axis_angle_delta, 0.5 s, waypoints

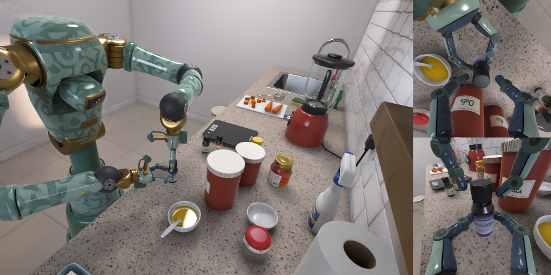R 376 18 78, 51 83 -23, 85 -53 0, 20, tips 0 -14 94, 0 17 96. L 381 25 116, 0 0 -100, -52 85 0, 33, tips 0 22 97, 0 -22 97. Camera 664 -379 520, -35 76 -54, 88 47 9

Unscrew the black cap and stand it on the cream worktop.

right position: 0.0 0.0 0.0; rotation: -0.03 -0.21 -0.98 0.5; gripper: 0.5; thumb: 0.0 3.2 -2.4; index: 0.0 -4.3 -4.6
left position: 0.0 0.1 -0.5; rotation: 0.14 -0.10 -0.99 0.5; gripper: 2.4; thumb: 0.0 -0.5 0.0; index: 0.0 0.5 0.0
